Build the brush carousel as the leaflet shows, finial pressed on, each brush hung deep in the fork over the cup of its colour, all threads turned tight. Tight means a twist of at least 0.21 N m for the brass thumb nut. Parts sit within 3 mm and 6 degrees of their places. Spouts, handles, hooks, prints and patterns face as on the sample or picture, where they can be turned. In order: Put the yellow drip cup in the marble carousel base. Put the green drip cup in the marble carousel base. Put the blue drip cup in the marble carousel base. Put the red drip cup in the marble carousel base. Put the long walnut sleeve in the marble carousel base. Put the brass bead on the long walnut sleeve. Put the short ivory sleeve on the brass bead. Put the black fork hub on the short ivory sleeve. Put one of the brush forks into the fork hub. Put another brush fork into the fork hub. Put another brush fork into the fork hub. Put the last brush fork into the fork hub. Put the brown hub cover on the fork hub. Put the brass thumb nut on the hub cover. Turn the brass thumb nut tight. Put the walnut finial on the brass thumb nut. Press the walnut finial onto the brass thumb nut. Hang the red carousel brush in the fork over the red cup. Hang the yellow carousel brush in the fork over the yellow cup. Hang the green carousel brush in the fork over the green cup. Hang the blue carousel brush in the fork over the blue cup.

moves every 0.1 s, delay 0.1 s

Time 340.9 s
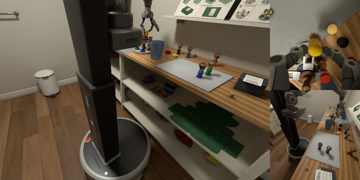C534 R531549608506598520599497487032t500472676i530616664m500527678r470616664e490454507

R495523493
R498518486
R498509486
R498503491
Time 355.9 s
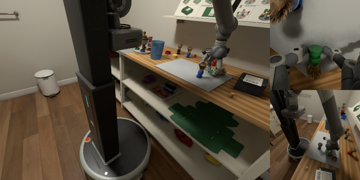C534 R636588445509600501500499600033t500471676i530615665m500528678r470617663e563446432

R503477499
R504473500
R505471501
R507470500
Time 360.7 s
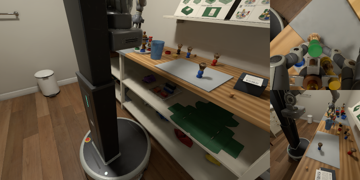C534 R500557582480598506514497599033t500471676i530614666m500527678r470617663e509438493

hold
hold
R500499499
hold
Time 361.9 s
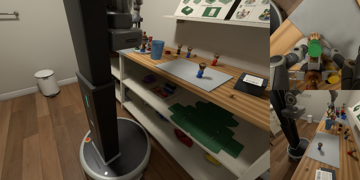C534 R501556581496600505515496599032t500471676i530611668m500527678r470610668e500436493

R509501498
R509500498
R509500498
R510500498
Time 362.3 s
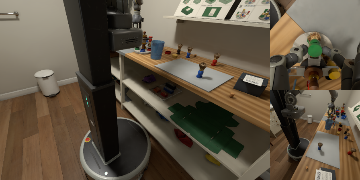C534 R505557580497600505514495599032t500471676i530610669m500527678r470606670e501436493

R510500498
R508500499
R505500499
hold
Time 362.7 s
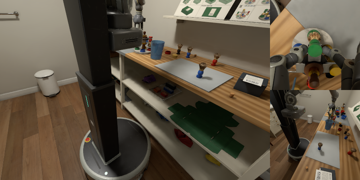C534 R509557580497600505514495599032t500471676i530610669m500527678r470606670e503436493

R501499500
hold
hold
hold
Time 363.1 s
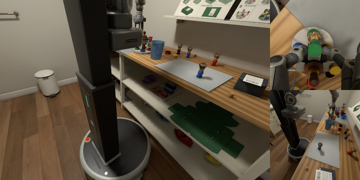C534 R510557580497600505514495599032t500471676i530610669m500527678r470606670e503436493

R500501499t500502500i500502499m500497500
Rt500499500i500501500m500499500
R500501500t500498500m500501500
Rt500497500m500503500
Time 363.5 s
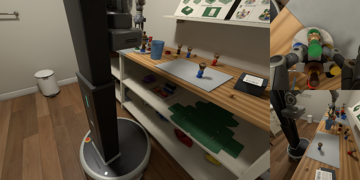C534 R510557580497600505514495599033t500470676i530610669m500527678r470606670e503436493

Rt500497500m500503500
R500499500
R500493499t500498500i500508494r500509494
R500485498t500496500i500511491m500504500r500512492
R502475494t500493500i500510492m500507500r500512491
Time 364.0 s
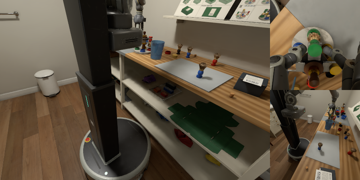C534 R510555580497600505514495599039t500467676i530613667m500530678r470610668e503434491

R505468486500499500500i500509492r500509493
R510474473500497499500i500509492r500507495
R514486459499496498500i500509492m500502500
R517497450499496498500i500507494r500503498
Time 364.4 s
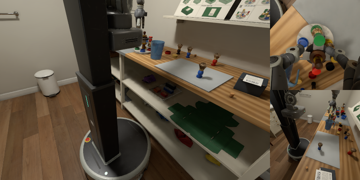C534 R513544571499600505511495599052t500461676i530619662m500537678r470623658e503424481

R521502445500496498500t500499500i500503497
R523505444500495498500i500504497
R525505445499495498500i500502498
R527506446499495498500
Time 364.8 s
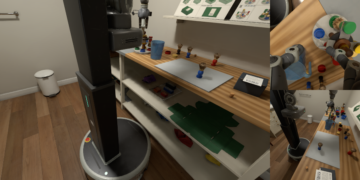C534 R523545547501600506504494600053t500460676i530624657m500537678r470625657e504414466

R528506447499495498500
R530505448499495498500i500502498
R532505449499495497500
R533505450499495497500
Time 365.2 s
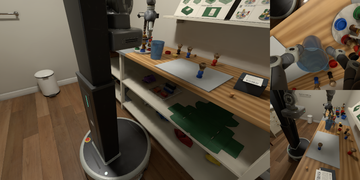C534 R536548524504600506496494600053t500460676i530623659m500537678r470625657e506409453

R534505451499496498500
R536505451499496498500
R537505452499495497500
R536505453499495497500
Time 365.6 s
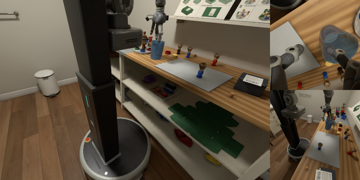C534 R552550503507600506488494599053t500460676i530623659m500537678r470625657e509407444

R536505453499495498500
R537505452499496498500
R537506451499496497500
R536505452499495497500
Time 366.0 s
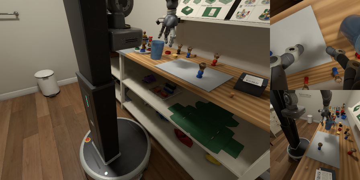C534 R568552482510599506481496598053t500460676i530623659m500537678r470625657e514407437

R536505453499495497500
R537505453499495497500
R536505452499495497500
R536505452499496497500
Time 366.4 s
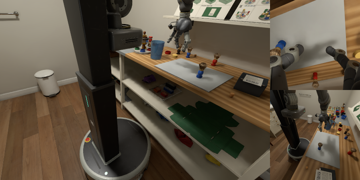C534 R585555461513599507473497596053t500460676i530623659m500537678r470625657e521409429

R536505452499496497500
R535506454499496498500
R533507457499496498500e519510482
R526514467499497498500
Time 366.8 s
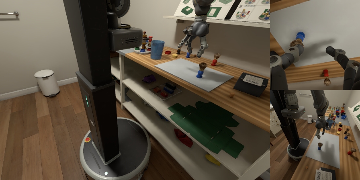C534 R601557440516599507466499594053t500460676i530623659m500537678r470625657e531413420

R517521478499498498500
R508521489
R502516497
R499508500500500499500
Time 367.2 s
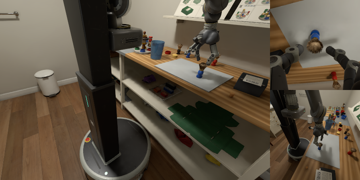C534 R608566432517598507464500593053t500460676i530623659m500537678r470625657e538419417

hold
hold
hold
R501505502
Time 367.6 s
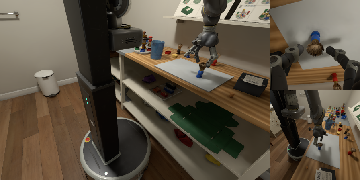C534 R608567432518598507464500593053t500460676i530623659m500537678r470625657e539419416

R502511502
R504520502
R505527503t500504500i500502498m500496500
R505528503t500505500m500495500
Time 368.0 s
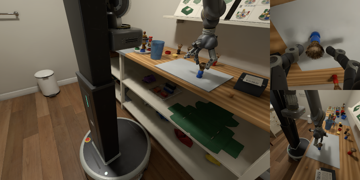C534 R609573433518598507464500593053t500460676i530622659m500537678r470625657e545424417

R504525502t500505500m500495500
R503518501t500501500m500498500
R502511500t500504499i500501499m500494499r500498501
R501505500t500503500i500503497m500498500r500500499
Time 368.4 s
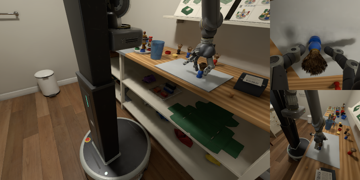C534 R611583434518598507464500593044t500465676i530622660m500533678r470625657e551430418

Rt500503499i500503497m500496499r500500499
Rt500499500m500501500r500502498
Rt500504500m500497500
Ri500504496m500496501r500501500
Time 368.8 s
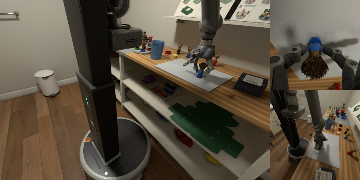C534 R611584434518598507464500593039t500467675i530621661m500529678r470625656e551430418

hold
Rt500504500m500496500
Rt500504500m500495500
Rt500504500m500494500
Rt500501500i500504496m500497499
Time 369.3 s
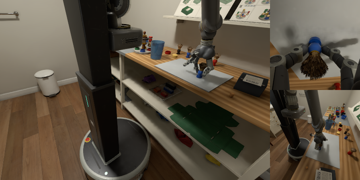C534 R611584434518598507464500593029t500472676i530620661m500525679r470625657e551430418

Rt500504499i500502498m500493497r500497502
Rt500507497i500498502m500488495r500493506
Ri500495504r500493506
Rt500508498i500493505r500492506
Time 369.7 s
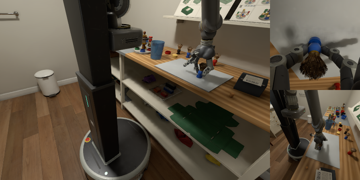C534 R611584434518598507464500593027t500472675i530617664m500523678r470619662e551430418

Ri500493505m500488497r500492506
Ri500493505r500492506
Ri500493505r500492505
Ri500495503m500488496r500492505
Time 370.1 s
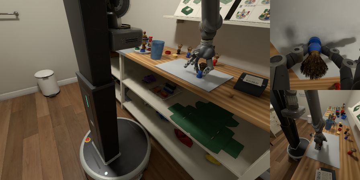C534 R611584434518598507464500593027t500472676i530608670m500523678r470610669e551430418

R500500501500499501500i500499500r500493504
R502499501498499504500r500492504
R504498501496500509500
R507498503495500515500r500494503
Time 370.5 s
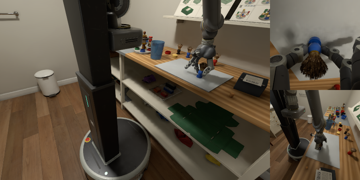C534 R611584434511599504463500593027t500472676i530602674m500523678r470600674e552431421

R510498503493500519500r500494502
R511498503492500520500
R511499504492500521500
R510500504492500521500
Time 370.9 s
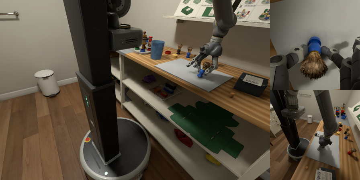C534 R615583435482598493463500593027t500472676i530601674m500523678r470594676e561443428

R509501504493500517500
R507502503495501510500
R505502503500500500500
R506503502504500489500
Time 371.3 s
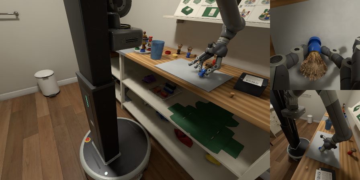C534 R618583437467594487463500593027t500472676i530601674m500523678r470594676e567454432

R507505502507500481500
R506507502508500478500
R505509502508500478500t500506498i500505497m500492497
R503507502507500482500t500502499i500502499m500497499
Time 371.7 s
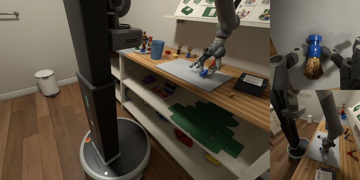C534 R622586438492600496463500593027t500472676i530601674m500523678r470594676e563445428

R502504501505500487500t500499500i500501500m500501500
R501502500503500493500t500498500i500499500m500502500
R499501499t500496500m500503500
R496501499t500495500m500504500
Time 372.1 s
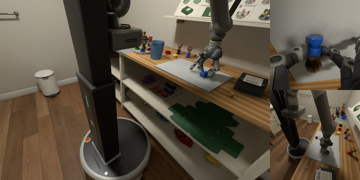C534 R623587438508600503463500593031t500470676i530601674m500525678r470594676e559439423

R494501498t500494500i500512493m500507500r500513493
R490500496t500497500i500516489r500517491
R487501495t500498500i500513491r500522487
R487501495
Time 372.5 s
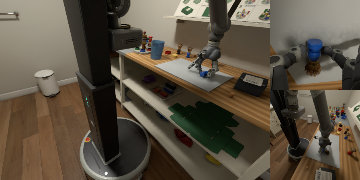C534 R619588437508600503463500593042t500466676i530612667m500532678r470611667e558438423

R490501496i500513490r500510493
R495500498i500511491r500508494
Rr500506495
Ri500504496
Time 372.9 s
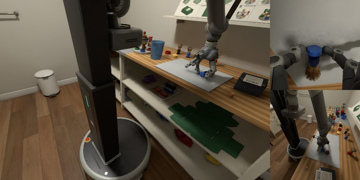C534 R616588436508600503463500593043t500465676i530623659m500532678r470623659e557436422

R500500500r500502498
Ri500502498
R500500500500501500500i500504496
R501500500500502500500t500504500i500503497m500496500
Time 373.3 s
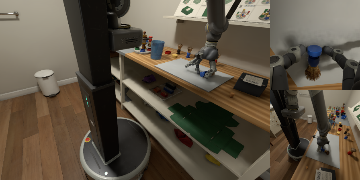C534 R616588436508600503464500593043t500465676i530622660m500532678r470624657e557436422

Rt500505500i500503497m500495500
Rt500505500m500495500
Rt500505500m500495500
Rt500505500m500495500
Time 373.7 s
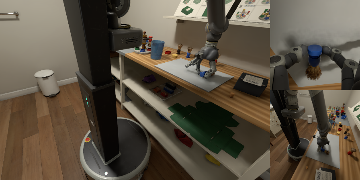C534 R616588436508600503465500594033t500470676i530621660m500527678r470624657e557437422

Rt500501500m500499500
Rt500501499i500502498m500497499r500497503
Ri500501499r500495504
Rt500503499i500500499m500496499r500494505
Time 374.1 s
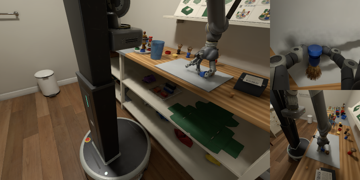C534 R616588436508600503465500594032t500470676i530620661m500527678r470622659e557437422

Ri500500499r500495504
R500500500i500501499r500496503
R500499500
R501493500e497496503
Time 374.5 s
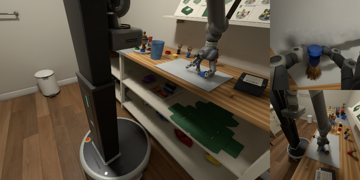C534 R616588436508600503465500594032t500471676i530615665m500527678r470617663e557437422

R502486501
R503478502
R504473501
R505472502
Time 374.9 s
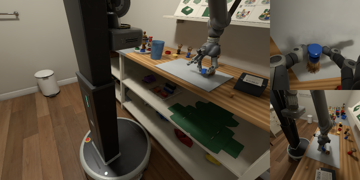C534 R617579436508600503465500594032t500471676i530616665m500527678r470616664e553432423

R506472503
R508471503
R508471503
R503475504
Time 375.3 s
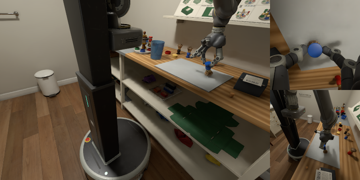C534 R621566437508600503465500594032t500471676i530616665m500527678r470616664e548426422

R495480507500498501500
R481488515499495501500
R469494523497493501500
R458496532497491501500
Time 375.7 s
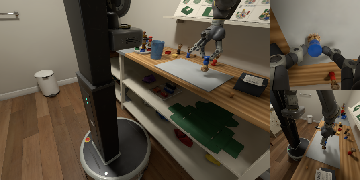C534 R613561443507600502459502591032t500471676i530616665m500527678r470616664e541421425

R453496536497489502500
R450496537497488502500
R450496537496488502500
R450496537496488503500
